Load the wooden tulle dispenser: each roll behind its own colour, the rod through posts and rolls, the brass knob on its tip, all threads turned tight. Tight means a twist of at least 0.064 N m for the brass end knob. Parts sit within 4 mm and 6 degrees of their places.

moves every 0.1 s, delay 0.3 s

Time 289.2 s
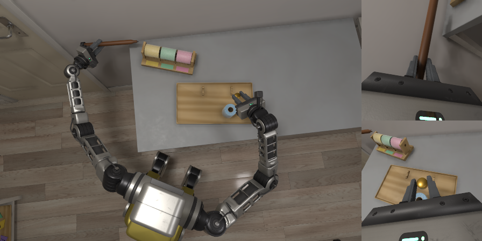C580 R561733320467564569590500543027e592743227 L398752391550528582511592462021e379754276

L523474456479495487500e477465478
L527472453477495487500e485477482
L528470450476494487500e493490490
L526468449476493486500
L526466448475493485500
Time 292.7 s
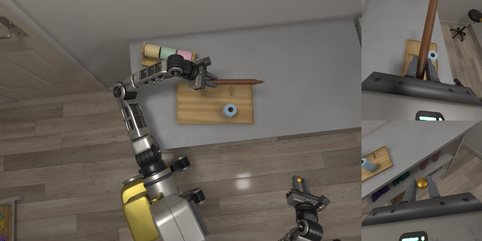C580 R626734217528564571593500463027e581743134 L547718323575564486481500402021e444726322

R500499501 B500500448
B500500455
L499499501 B500500463
B500500471
R500500501 B500500480
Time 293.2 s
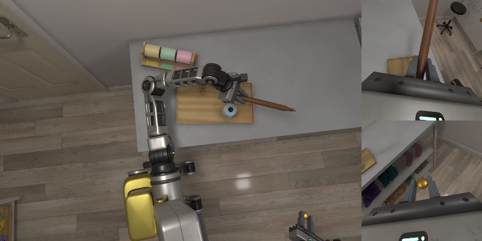C580 R627733189541564565584500446027e565743113 L570718307571564472463500407021e473726326

L499500500 B500500490
R500500502 L499500501 B496500497
B485500500
B474500501
R498498499 B470500500
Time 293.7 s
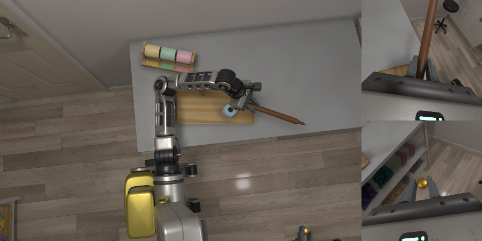C580 R626734179545564562580500440027e559743108 L576718301569564467457500410021e481726326

B478500500
B492500502
B501500510
B502500521
R499499501 B501500534
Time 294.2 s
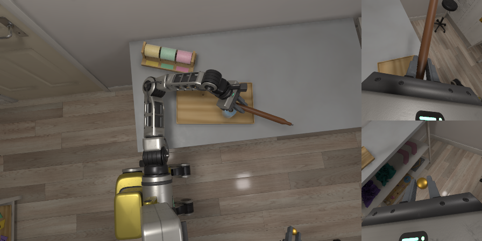C580 R614733179546564562580500441027e548743107 L564717300570564467457500410021e469726325

R499499501 L498499501 B500500545
R500500501 L499500501 B500500554
B500500561
B500500568
R500500501 L499500500 B499500573
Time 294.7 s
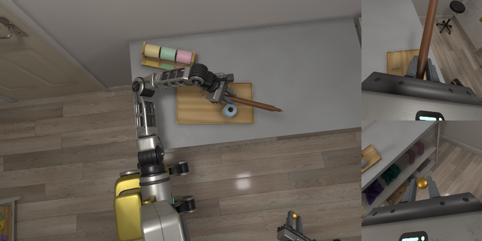C580 R616734200536564568588500453027e560743120 L549718314573564477470500404021e452727325

B499500575
B500500575
B500500574
B500500571
B500500566
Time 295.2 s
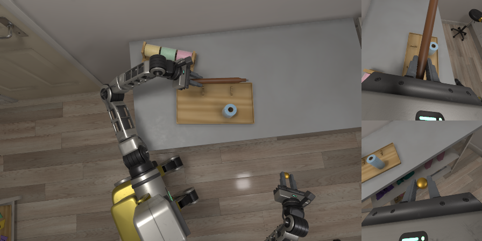C580 R608734242516564575598500479027e577743149 L512718332577564498498500400021e416727316

B500500559
B500500551
R500499499 B500500541
L501500500 B500500529
R501500499 B500500518
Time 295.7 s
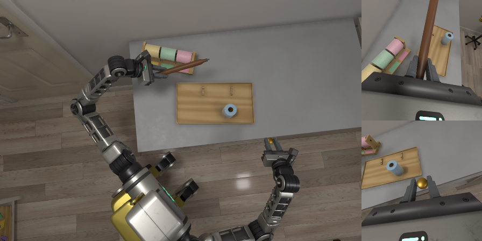C580 R591734277496564576600500505027e584743177 L475718339575564518524500403021e388727300

R501500499 L501499500
R501500498 L502499500
hold
R500500500 L500500500
hold
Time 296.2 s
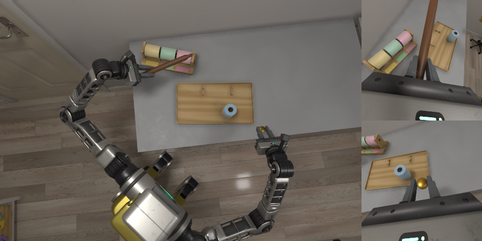C580 R588733282493564576600500509027e585743184 L469718340574564522528500404021e382726295

hold
hold
L493499506505501498500
L484498513510501495500
L471500524516502491500
L459502534520502490500
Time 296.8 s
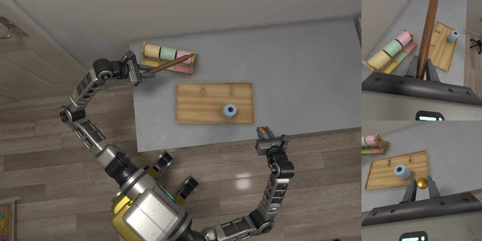C580 R588733282493564576600500509027e585743184 L468718341574563523527503404021e382729296

L452508540521500492500
L450512540521498494500
L450516540521498497500
L451519540520498500500
L452523540520497503500
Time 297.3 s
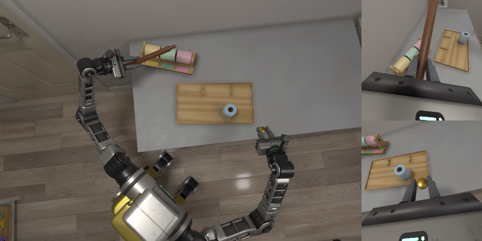C580 R588733282493564576600500509027e585743184 L449719356583541538528529408021e390758296

L452526539520497506500
L453528538519497509500
L455530537519497511500
L457533536519498513500
L459535534519499515500
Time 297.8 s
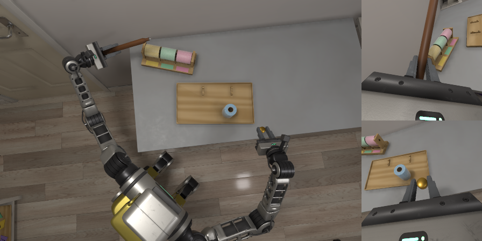C580 R588733282493564576600500509027e585743184 L420734379579527555528565429021e392763294

L464535531518499517500
L470532528516500517500
L478526521513500515500
L486520514511500512500
L494512508508501508500
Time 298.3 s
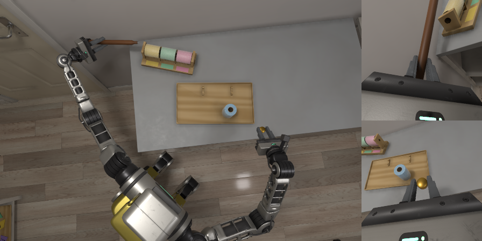C580 R588733282493564576600500509027e585743184 L401751395572527564509588453021e391753298

L499505504505501504500
L500501501
hold
hold
L500499490498503498500
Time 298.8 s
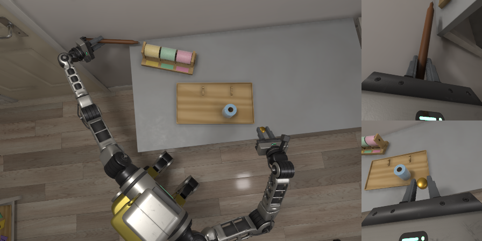C580 R588733282493564576600500509027e585743184 L396759401568528568494594467021e392751300

L499499481495506495500
L499498482495506495500
L500498487497504496500
L500500493
L500500498500501499500
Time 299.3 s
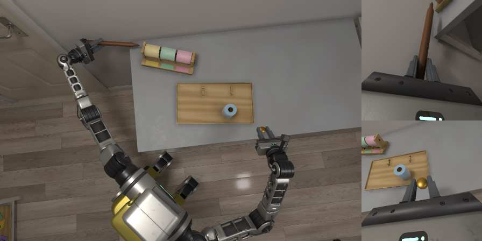C580 R588733282493564576600500509027e585743184 L396759396573528562496593463021e390751298

hold
hold
L506500501500501500500
L512500502
L516499503500502500500
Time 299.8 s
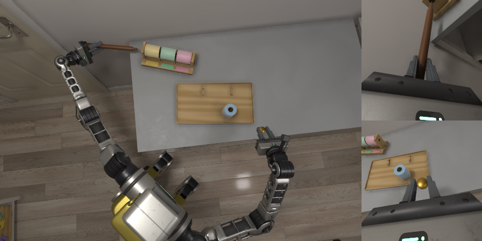C580 R588733282493564576600500509027e585743184 L396759393575527560497592461021e389752298

L516499502500502500500
L516500501500502500500
L516501501500502500500
L516499501500502499500
L517499501500503499500
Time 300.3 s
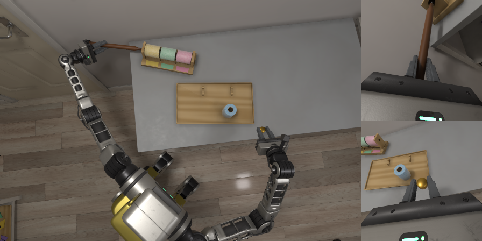C580 R588733282493564576600500509027e585743184 L403759394577528558496592461021e392754298

L518500501500503500500e509505504
L520499500500503500500
L524500500500503500500
L527500499500503500500
L527499497500503499500
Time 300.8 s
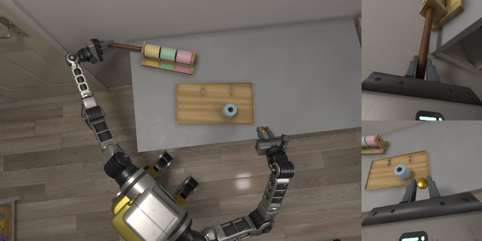C580 R588734282493564576600500509027e585743184 L414759395580528553494592461021e396757300

L527500496
L527500495
L527500494
L527499494
L527500494
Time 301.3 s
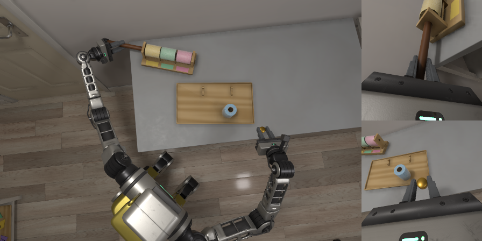C580 R588733282493564576600500509027e585743184 L428759394582528550493592462021e399764298

L525500495e510511498
L523500495
L517500496
L510500498
L504500499500501500500
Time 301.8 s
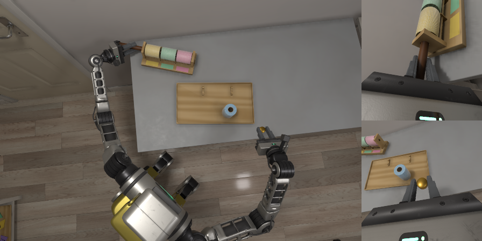C580 R588733282493564576600500509027e585743184 L444759391582527550493592462021e403771296

hold
L500500500
hold
L500500500500500500525
hold
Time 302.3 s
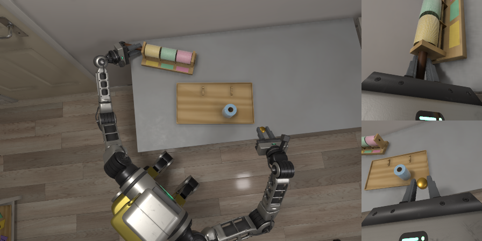C580 R588733282493564576600500509027e585743184 L446759390582527550493592462021e404771296

hold
hold
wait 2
L492497495
L482494489
L471489481498499500500
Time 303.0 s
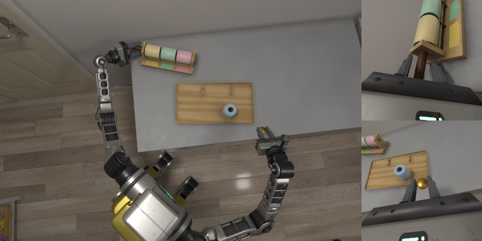C580 R588733282493564576600500509027e585743184 L446759390582527550492592462046e404771296

L466484473494498500500
L479479468487496499500e483500487
L497476466481494498500e488498492
L513476467478493498500e490495497
L523477469477493498500
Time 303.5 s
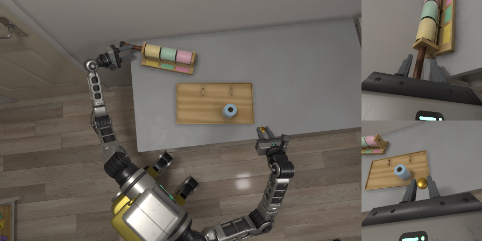C580 R588733282493564576600500509027e585743184 L434753380581530550494589456046e395772290

L530478470476494498500
L534477471476493497500
L538477473476493497500
L540478473475493497500
L543477472474492497500
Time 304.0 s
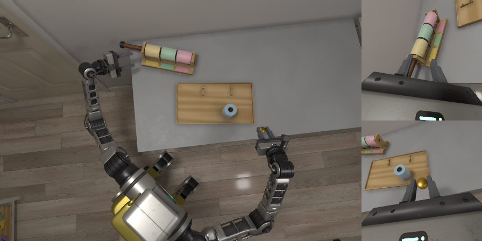C580 R588733282493564576600500509027e585743184 L444740363576548544505563423046e390765291

L544477473475492497500
L534482480480494497500
L524488486485496497500
L519490490487496498500
L514492493489496498500
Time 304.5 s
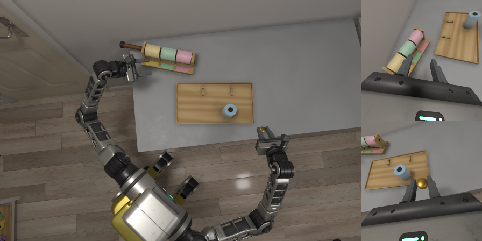C580 R588733282493564576600500509027e585743184 L467728348573561529520522404046e385740298

L509493496491496498500
L506497499494498498500
hold
L500499500
hold
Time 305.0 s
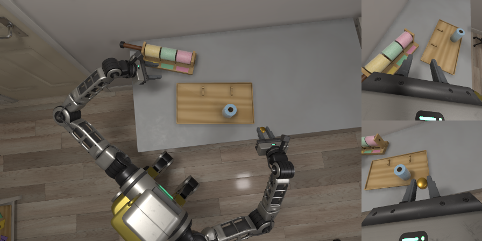C580 R588734282493564576600500509027e585743184 L476724344573565521527500404046e381715293

B500500499
B500500493
B500500482
B500500470
R501500499 L502499500 B500500458
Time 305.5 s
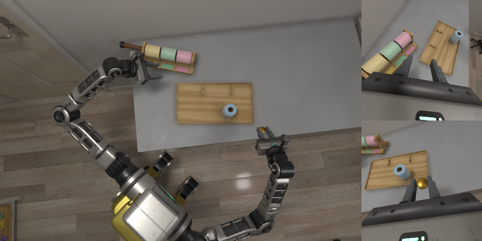C580 R588733282493564576600500509027e585743183 L476724344574564521527500404046e382716293

B500500447
R501500498 B500500439
L500501500500501500500 B500500433
B500500428
L501500500 B500500425
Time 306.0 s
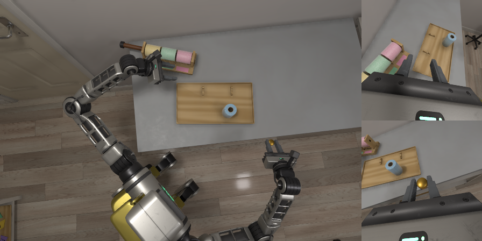C580 R602734258507564576600500491027e581743163 L503724339576564507509500400046e400715306

B500500425
B500500428
B500500433
B500500439
L499500500 B500500447
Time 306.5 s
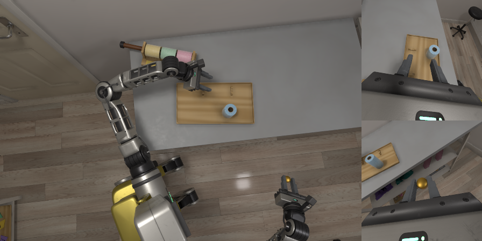C580 R614733221526564572594500466027e568743131 L539724325575565487483500401046e434714320

B500500457
R500500501 B500500469
B500500481
R500500502 L499500501 B501500493
B511500500
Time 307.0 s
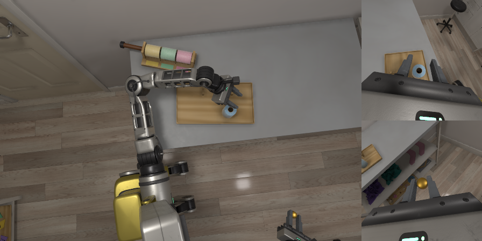C580 R616733190540564565585500447027e554743113 L564724307571565472463500407046e458714323

L499500501 B526500502
B540500501
B548500500
B549500500
B543500500
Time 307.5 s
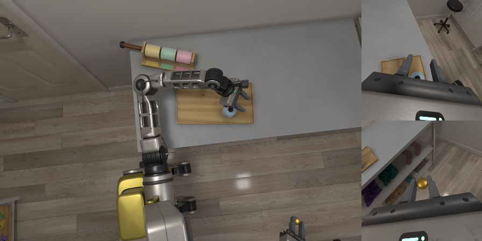C580 R626734189542564564584500446027e563743114 L575724307571564470461500408046e469715325

B530500500
L499499500 B513500500
B501500503
B497500509
L500500500500499500500 B498500517
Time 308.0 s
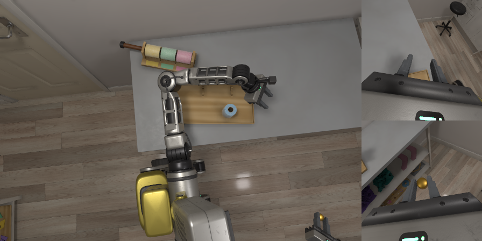C580 R645734193541565564584501446027e583743117 L595724310570565470461500408046e489715328

B500500524
R500500501 L499500501 B501500531
B501500537
R500499501 B500500544
B500500550
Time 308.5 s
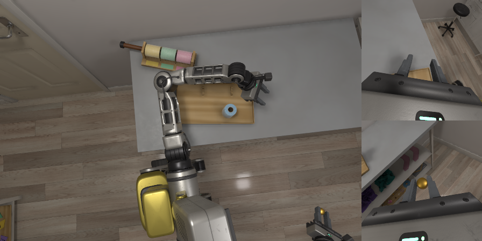C580 R645734201537564567587500451027e588743124 L587724316572564475468500405046e479715327

B500500555
R500500501 B500500560
L499500500 B500500565
B500500569
B500500573
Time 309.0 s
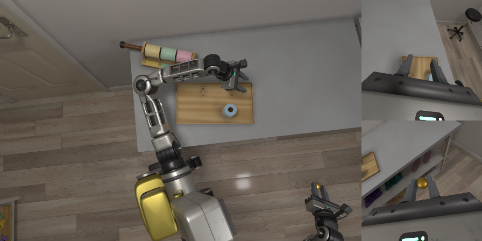C580 R641734230524564573595500468027e601743144 L563724331576564489486500401046e453716322

L500500500 B500500576
B500500578
B500500580
B500500582
B500500583
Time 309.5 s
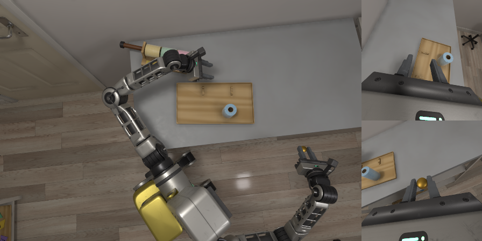C580 R627734270503564576600500495027e612743177 L524724345576564510514500401046e420716305

R499500500 B500500582
B500500581
B500500580
B500500579
B500500576
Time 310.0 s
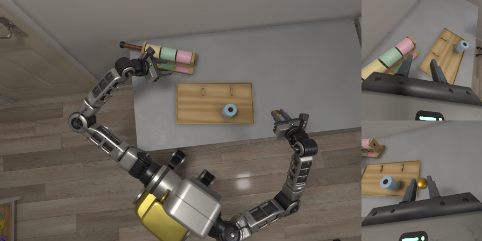C580 R598734308479564574596500527027e613743215 L476724347569564534544500410046e391716277

B500500573
B500500569
B500500565
R501499500 B500500561
B500500556
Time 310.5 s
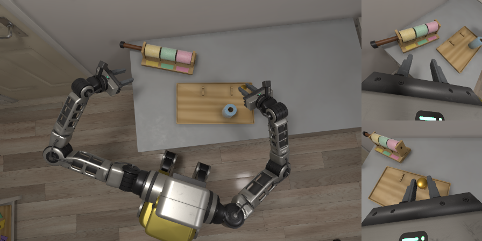C580 R561734333459564564584500554027e603743248 L434724336556564552568500427046e372716244

B500500550
R501500499 B500500543
L501500501 B500500537
R501500500 B500500531
B500500524
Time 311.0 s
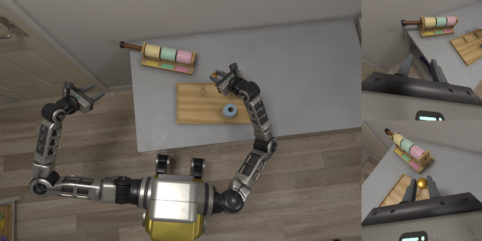C580 R531733345446564554571500571027e591743270 L405724320543564563583500444046e366716218

B500500517
R501500500 L501500500 B500500510
hold
hold
hold
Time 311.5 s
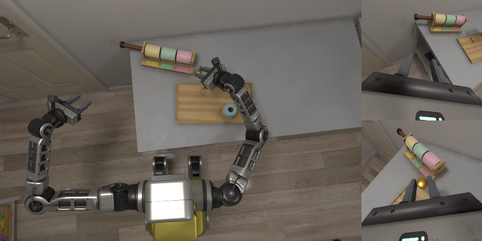C580 R517733348441564548563500577027e584743278 L394724311537564567588500452046e365715207

hold
hold
L500500501500500499500
L501499502502500496500
L503497506504501490500e498510501
L505496510506501484500e498512501
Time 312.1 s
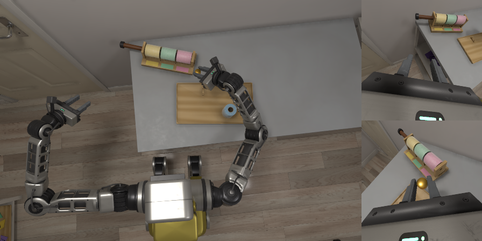C580 R516734348441564548563500577027e585743277 L394724311537564567588499452046e365715207

L505493514507500478500e497520503
L503490519509499473500e498526508
L500488524511498469500e499529509
Re501500500 L496487529511496465500e500532513
L492487534510493462500e502534519
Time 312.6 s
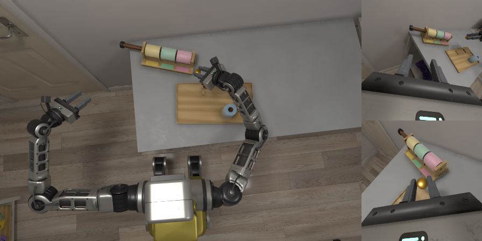C580 R516734348441564548563500577027e585743277 L396721317555539574583476450046e363725209

L489490541509491460500e505534525
L487501546505489461500e508531529
L489511550500488463500e511528533
L494522554494488465500e514524537
L503531556490489468500e517518539
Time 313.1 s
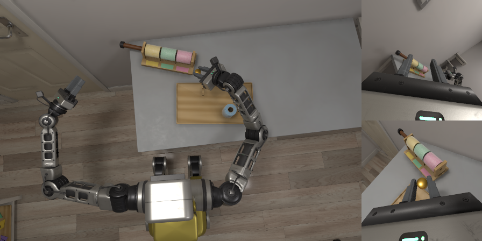C580 R516733348441564548563500577027e585743277 L391716337552485584557433453046e365742221

L515538553486490473500e519513539
L525544549482492479500
L533545543480494484500
L537542535480496488500e521499533
L538537526481498492500e519496528
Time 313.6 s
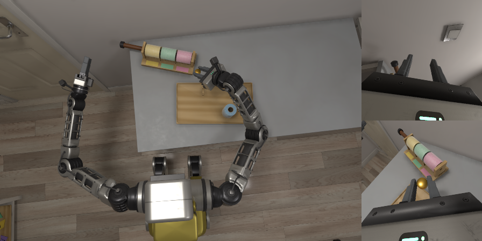C580 R516734348441564548563500577027e585743277 L396734367524483596517404478046e375752243

L536532519483499496500
L530525513487500498500
L523518508490500498500
L514511504493500499500
L506505501
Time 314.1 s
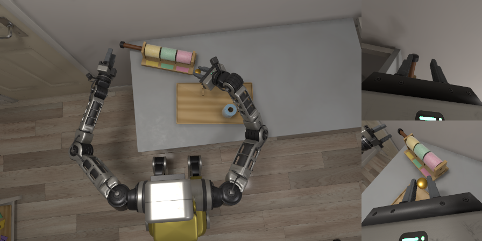C580 R517734348441564548563500577027e585743277 L415753381519511597504401511046e385749258

hold
L500500500
hold
hold
L501501507
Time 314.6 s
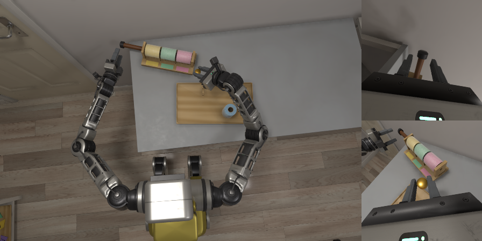C580 R516734348441564548563500578027e585743277 L419756382519517597503401517046e387748260

L504501517
L506502525
L506504528
L505504523
L503502515
L500501507
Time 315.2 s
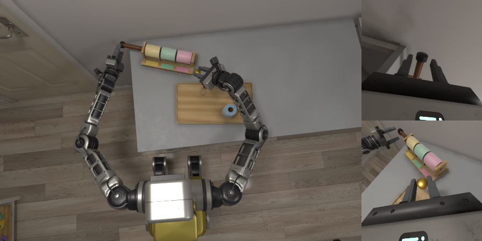C580 R516734348441564548563500577027e585743277 L421757390520517597503401517046e395744268

hold
L500500500
L500500500500500500460
L500500500500500500460
L500500500500500500464
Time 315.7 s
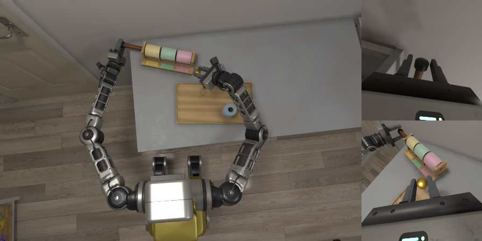C580 R516734348441564548563500578027e585743277 L422758396519517597503401517046e399740272

hold
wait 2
L511501498
L520501496
L526502495
L528501494500500499500
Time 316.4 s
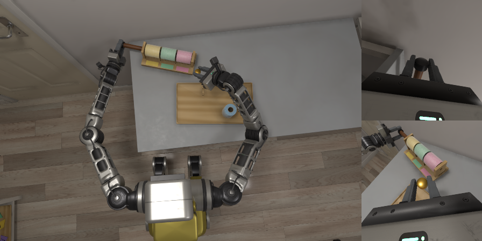C580 R516734348441564548563500578027e585743277 L422758396519517597504401517033e399742272

L529501494
L527500494
L522500495
L516500497500501499500
L512500498
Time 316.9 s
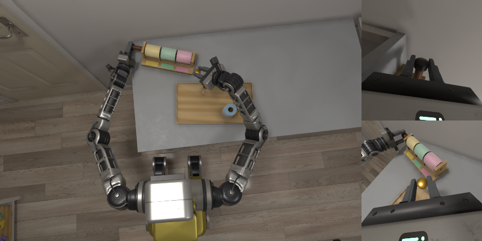C580 R516734348441564548563500577027e585743277 L439758392519517597503402517033e404753271

L509499498
L505499498
hold
hold
hold
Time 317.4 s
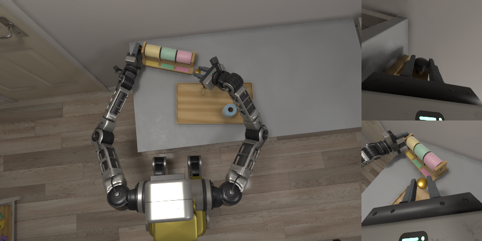C580 R516734348441564548563500578027e585743277 L443758391519517597502402517033e406755271

hold
Re506493498
Re512483496
Re514481494
Re513479494
Re511481494
